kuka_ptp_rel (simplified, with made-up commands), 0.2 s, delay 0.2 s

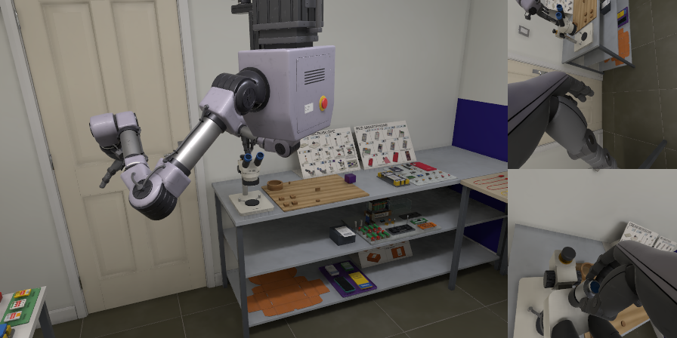R joints 24 13 79 -21 -89 67, 549 -466 1092, 1 2 -100, 30 -95 -2, 27, tips 15 25 124, 22 67 125, 5 67 125, -12 42 57, -28 39 52. L joints 8 49 127 68 -90 -59, 450 360 1212, 34 25 -90, -12 97 23, 96, tips 15 12 123, 26 -106 124, 5 -106 125, -16 -106 122, -40 -102 103. Torso joints 762. Base. Camera -615 1000 1639, 58 -75 -33, -80 -60 -5

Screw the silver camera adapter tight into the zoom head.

R: PTP_REL {A1 5.58, A2 -0.59, A3 -9.56, A4 -0.25, A5 -4.79, A6 13.00}
R: GRIP(12.0)
R: SET_thumb({thumb_x 0.6, thumb_y 6.1, thumb_z -2.2})
R: SET_index({index_x 0.0, index_y -2.1, index_z -1.1})
R: SET_middle({middle_x 0.0, middle_y -3.0, middle_z -1.1})
L: PTP_REL {A1 0.00, A2 0.05, A3 -0.01, A4 0.03, A5 0.02, A6 0.00}
L: GRIP(95.7)
